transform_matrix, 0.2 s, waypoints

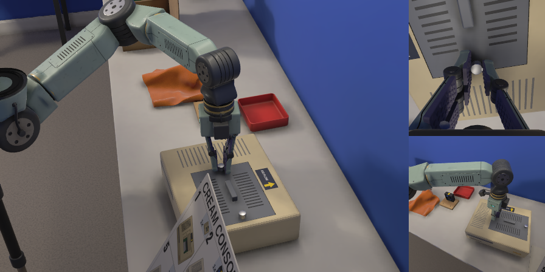R 677 -190 885, 0 0 -100, -99 16 0, 14. Camera 436 -1158 1706, 17 78 -60, 97 -24 -4
matrix: -0.156 -0.988 0.001 0.677 -0.988 0.156 0.000 -0.190 -0.001 -0.001 -1.000 0.885; gripper: 0.014

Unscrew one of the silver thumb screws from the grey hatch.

matrix: -0.156 -0.988 0.001 0.677 -0.988 0.156 0.001 -0.190 -0.001 -0.001 -1.000 0.883; gripper: 0.032
